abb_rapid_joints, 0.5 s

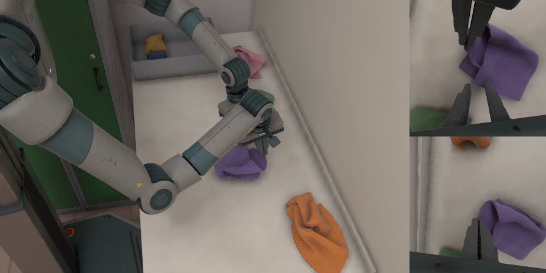R joints 27 7 -19 88 20 -94 -68, 666 -130 85, 24 17 -96, -97 4 -24, 3. L joints 67 10 -101 72 70 -59 -6, 638 -36 55, 9 -15 -98, -96 -27 -5, 30. Torso joints 936. Base. Camera 258 -855 1029, 20 65 -73, 95 -30 -1
T_ROB_R: MoveAbsJ [26.9,6.7,-19.4,87.8,19.6,-94.1,-67.9], vmax, fine, tool0;
T_ROB_R: g_MoveTo 2.7;
T_ROB_L: MoveAbsJ [67.2,9.8,-101.3,72.0,69.9,-59.2,-6.1], vmax, fine, tool0;
T_ROB_L: g_MoveTo 30.0;
Set_torso [936.1];
Set_base [0.0,0.0,0.0];

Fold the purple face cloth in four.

T_ROB_R: MoveAbsJ [26.9,6.6,-19.5,87.4,19.5,-93.7,-67.9], vmax, fine, tool0;
T_ROB_R: g_MoveTo 0.0;
Set_base [0.0,-0.1,0.0];
